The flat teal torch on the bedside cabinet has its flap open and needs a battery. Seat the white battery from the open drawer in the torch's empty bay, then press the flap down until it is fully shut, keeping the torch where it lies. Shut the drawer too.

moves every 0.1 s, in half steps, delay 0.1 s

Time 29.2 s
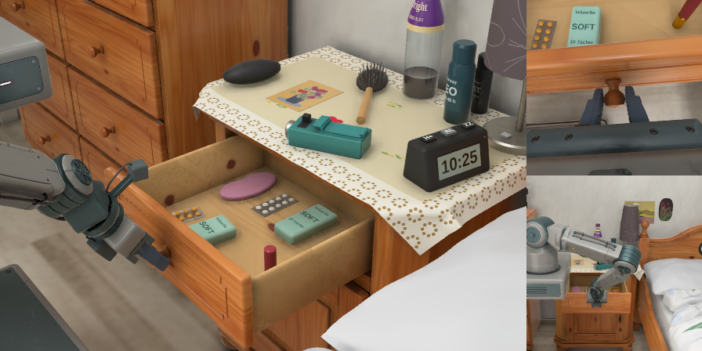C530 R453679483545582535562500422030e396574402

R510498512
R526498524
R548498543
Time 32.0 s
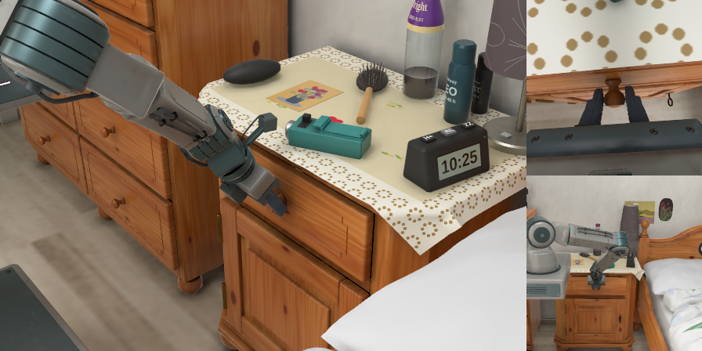C530 R500679521545582535562500422031e440573442

hold
R498498498500500500503
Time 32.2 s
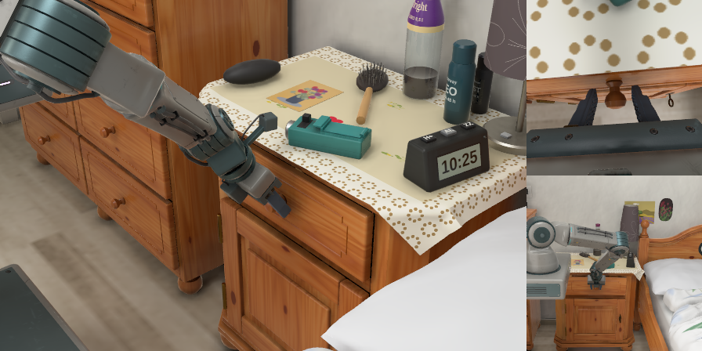C530 R501679522545582536562500422056e440573443

R490484492
R481470484500500500508
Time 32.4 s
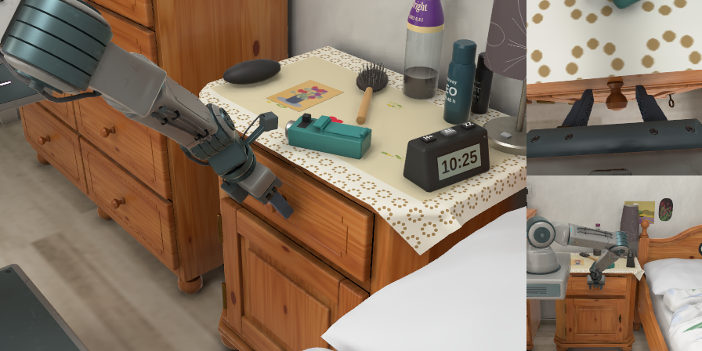C530 R500679521545582536562500422059e440573442

R467456472
R453452461500500500509
